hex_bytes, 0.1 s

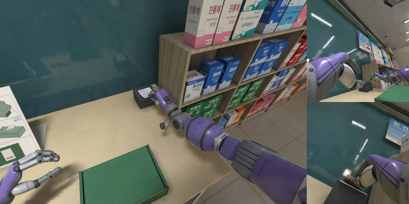R -13 458 557, -54 46 71, -20 -88 42, 0, tips 15 41 124, 21 51 125, 4 52 125, -12 50 120. L -300 419 178, 74 34 57, 3 84 -54, 22, tips 15 -29 125, 21 -65 125, 4 -66 126, -12 -66 121. Base. Head -17 42. Camera 560, 0 67 74, 100 0 0

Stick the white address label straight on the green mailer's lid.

8138637C5800800800FFF8008008008008008008008008008028187FF800800800800800800C5B800800800800800800800800800800800800800800800800800
